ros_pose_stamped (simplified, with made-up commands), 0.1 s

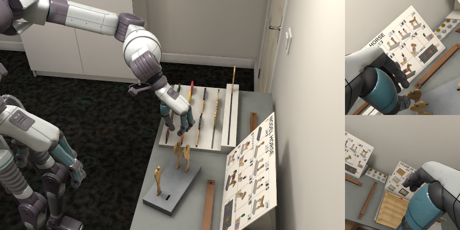R 600 -478 532, 1 0 -100, 100 0 1, 119, tips 21 -14 152, 30 130 154, 6 130 155. L 730 34 232, 3 0 -100, -99 14 -3, 16, tips 21 -40 153, 34 -75 154, 9 -76 154. Base. Camera 1032 -919 1152, -24 72 -65, 95 30 -2
right_pose: {position: {x: 0.5997, y: -0.4779, z: 0.5324}, orientation: {x: 0.707, y: 0.708, z: 0.003, w: 0.001}}
right_gripper: {position: 0.1190}
right_thumb: {thumb_x: 0.0213, thumb_y: -0.0136, thumb_z: 0.1519}
right_index: {index_x: 0.0299, index_y: 0.1296, index_z: 0.1536}
right_middle: {middle_x: 0.0058, middle_y: 0.1303, middle_z: 0.1545}
left_pose: {position: {x: 0.7301, y: 0.0343, z: 0.2320}, orientation: {x: -0.655, y: 0.755, z: -0.008, w: 0.012}}
left_gripper: {position: 0.0155}
left_thumb: {thumb_x: 0.0214, thumb_y: -0.0397, thumb_z: 0.1529}
left_index: {index_x: 0.0336, index_y: -0.0754, index_z: 0.1543}
left_middle: {middle_x: 0.0089, middle_y: -0.0759, middle_z: 0.1543}
base: {forward: 0.0000, left: 0.0000, turn_left: 0.000}

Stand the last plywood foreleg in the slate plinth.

right_pose: {position: {x: 0.5997, y: -0.4785, z: 0.5319}, orientation: {x: 0.707, y: 0.708, z: 0.003, w: 0.001}}
right_thumb: {thumb_x: 0.0212, thumb_y: -0.0135, thumb_z: 0.1519}
right_index: {index_x: 0.0300, index_y: 0.1295, index_z: 0.1536}
left_pose: {position: {x: 0.7439, y: 0.0988, z: 0.2406}, orientation: {x: -0.668, y: 0.744, z: -0.007, w: 0.012}}
left_gripper: {position: 0.0154}
left_thumb: {thumb_x: 0.0215, thumb_y: -0.0394, thumb_z: 0.1528}
left_index: {index_x: 0.0335, index_y: -0.0753, index_z: 0.1543}
left_middle: {middle_x: 0.0087, middle_y: -0.0757, middle_z: 0.1543}
